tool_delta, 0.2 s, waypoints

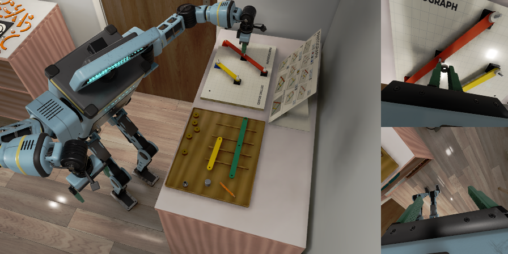R -374 1003 494, 0 100 0, -62 0 -78, 110. L 242 1144 1351, 0 100 -1, -26 -1 -96, 17. Base. Camera 1239, -3 80 59, 100 4 0

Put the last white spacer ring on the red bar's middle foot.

R500500500 L504486507501500500494 B500500500
